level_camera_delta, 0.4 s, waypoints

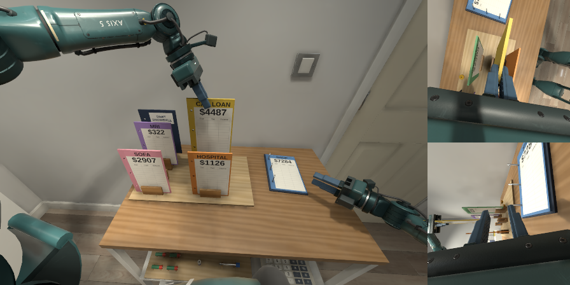R 371 456 384, -70 11 70, 26 96 11, 32. L -21 193 447, 45 89 -3, -6 0 -100, 4. Base. Head 17 37. Camera 1337, 0 60 80, 100 0 0

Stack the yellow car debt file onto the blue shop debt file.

R434407435535478511499 L521404473483494496496 E499499
